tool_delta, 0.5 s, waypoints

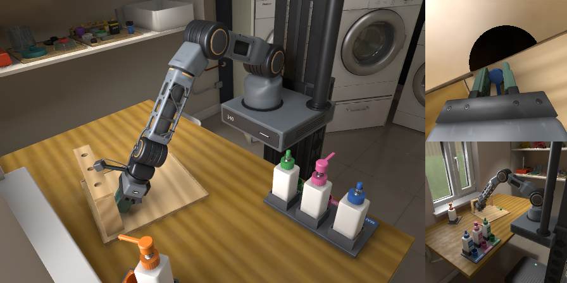R -295 603 615, -56 81 -18, -30 0 95, 25. Base. Camera 647, -3 55 84, 100 5 0

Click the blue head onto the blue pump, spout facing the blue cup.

R466499473500500500491 B501500500
